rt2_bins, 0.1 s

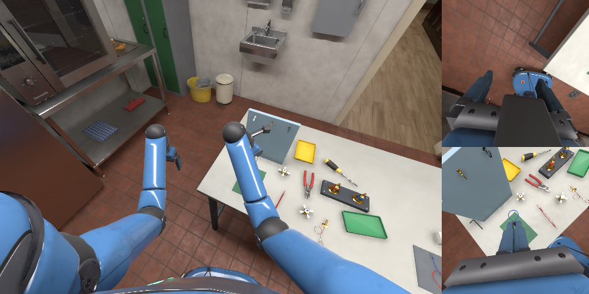R 589 -71 290, 35 -46 -81, -80 -60 -1, 5. L 545 330 162, 0 0 -100, 0 -100 0, 94. Base. Camera 106 12 895, 62 10 -78, 15 -99 0

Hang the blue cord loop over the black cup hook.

0 138 116 133 126 127 139 239 128 128 128 128 128 128 0 128 128 128
